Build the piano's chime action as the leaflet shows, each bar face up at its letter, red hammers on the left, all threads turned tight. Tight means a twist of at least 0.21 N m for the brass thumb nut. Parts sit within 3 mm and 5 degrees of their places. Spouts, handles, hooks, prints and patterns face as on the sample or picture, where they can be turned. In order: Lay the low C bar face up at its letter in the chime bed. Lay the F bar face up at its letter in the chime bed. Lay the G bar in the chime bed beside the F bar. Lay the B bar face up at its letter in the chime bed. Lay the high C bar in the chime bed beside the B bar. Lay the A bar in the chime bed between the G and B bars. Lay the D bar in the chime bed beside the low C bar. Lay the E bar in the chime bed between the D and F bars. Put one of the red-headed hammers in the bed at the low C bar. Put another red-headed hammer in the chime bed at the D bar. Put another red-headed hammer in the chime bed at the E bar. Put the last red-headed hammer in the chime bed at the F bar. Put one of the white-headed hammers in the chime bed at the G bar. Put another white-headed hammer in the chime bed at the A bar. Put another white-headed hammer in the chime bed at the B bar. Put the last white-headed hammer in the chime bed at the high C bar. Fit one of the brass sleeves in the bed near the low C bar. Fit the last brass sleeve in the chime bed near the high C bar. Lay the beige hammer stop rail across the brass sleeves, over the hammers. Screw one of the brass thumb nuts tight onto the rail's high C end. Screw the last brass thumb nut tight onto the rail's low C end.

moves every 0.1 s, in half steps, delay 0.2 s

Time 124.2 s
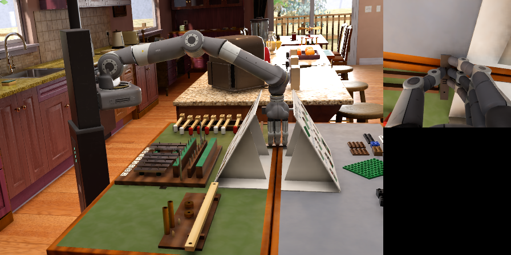C516 R586648705500600500489500401003t500485676i530511679m500511678r470511679e501543741

R500500500
hold
R502500501
R505500503500498500500
R512500502500494500500
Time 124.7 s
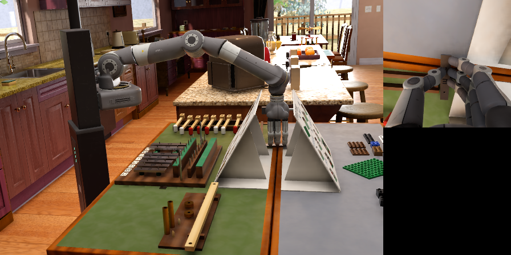C516 R586648705500600500489500401003t500485676i530511678m500511678r470511678e501543741

R519500504500490500500
R523500504500486500500
R525500505500486500500
R525500505500486500500
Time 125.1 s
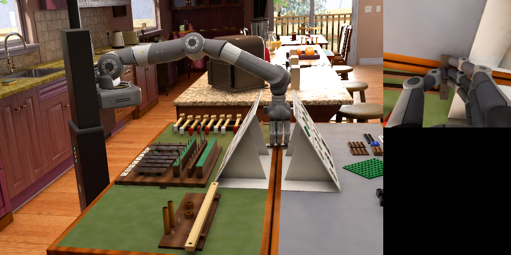C516 R589648706500600500493500400003t500485676i530511678m500511678r470511678e502546740

R525500505500484500500
R524500502500486500500
R520500502501490498500
R511500504501492498500e492570470
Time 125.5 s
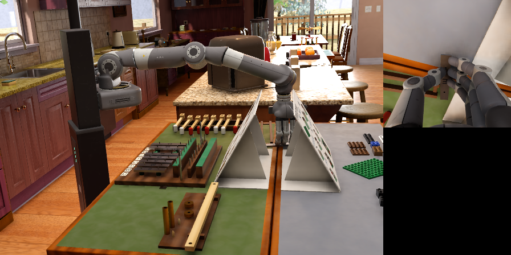C516 R594648707500600500505500400003t500485676i530511678m500511678r470511678e502557736

Re493548480
hold
hold
Rt500515493i500492497
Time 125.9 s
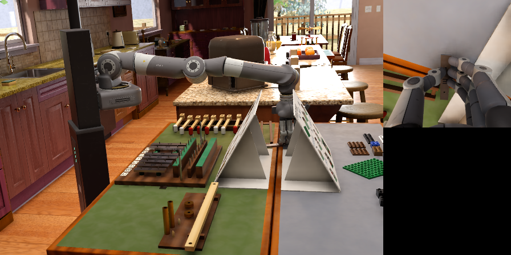C516 R597648708500600500511500401003t500485676i530511678m500511678r470511678e501570730

Rt500511495i500495498m500496498r500495498
Rt500503498i500501499m500501499r500501499e504484509
Rt500497500i500505500m500505500r500505500
Rt500495500i500505500r500505500
hold
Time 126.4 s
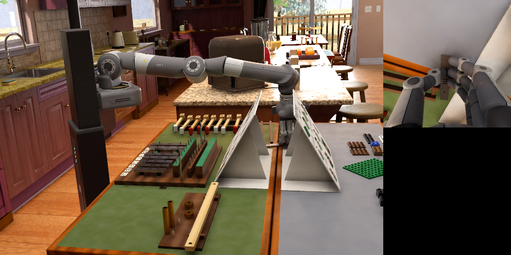C516 R597648708500600500511500401003t500485676i530512678m500512678r470512678e501569731

Rt500497500
Rt500499500
hold
hold
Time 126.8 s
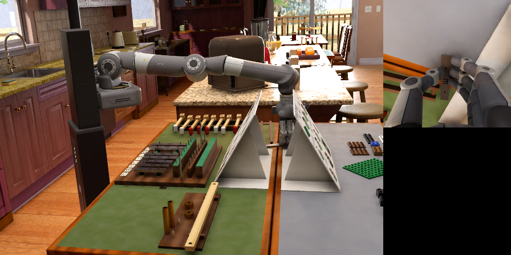C516 R597648708500600500511500401012t500481676i530517678m500516678r470517678e502568731

R498498499
R494490499
R488486500
R475488500e502412524
R465498496500502500500
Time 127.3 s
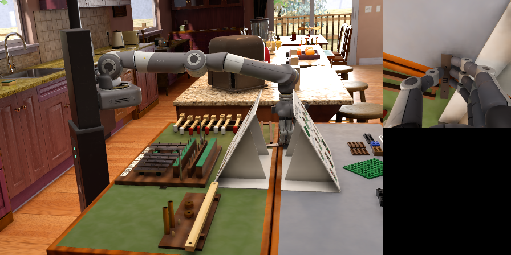C516 R596647707500600500511500401012t500481676i530517678m500516678r470517678e503559736

R464502498
R469508498
R482510499
R494510499
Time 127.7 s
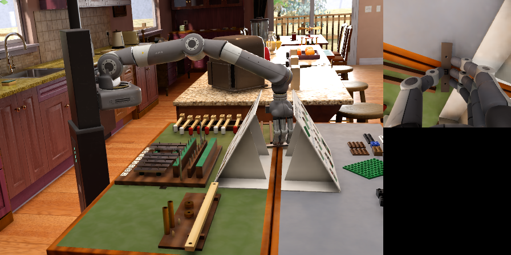C516 R589647707501600500510500400012t500481676i530517678m500516678r470517678e501544739

R500506500
hold
hold
Rt500505500i500495500m500496500
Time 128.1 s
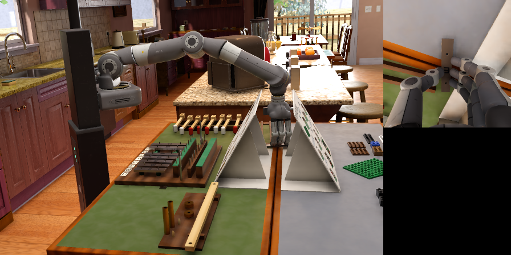C516 R588649707500600500510500400012t500481676i530517678m500516678r470517678e501544740

hold
Rt500505500i500495500m500495500
Rt500505500i500495500m500495500
Rt500505500i500499500m500501500
Rt500501500i500499500m500499500r500499500
